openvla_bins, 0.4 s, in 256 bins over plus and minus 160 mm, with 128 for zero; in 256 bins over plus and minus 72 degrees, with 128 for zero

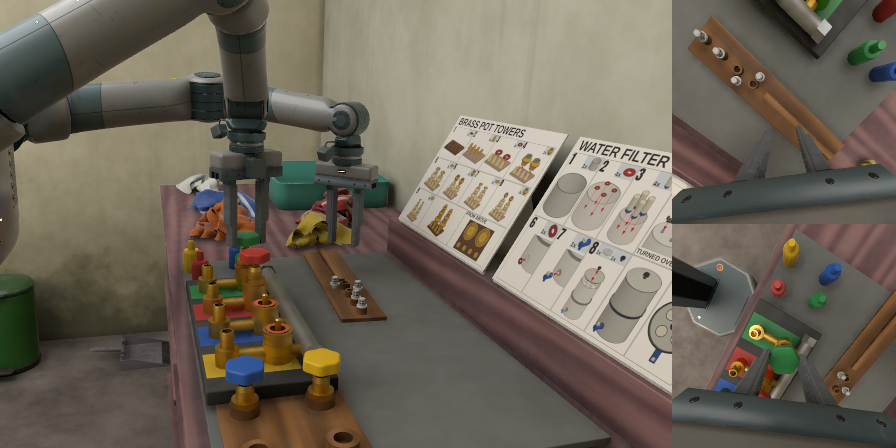R -170 27 1163, -4 97 25, 79 -12 60, 50. L 16 32 1338, -4 97 25, -91 -14 40, 44. Base. Camera 1277, 4 -97 -25

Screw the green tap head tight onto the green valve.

128 128 128 128 129 129 127 128 128 128 128 128 128 88 128 128 128
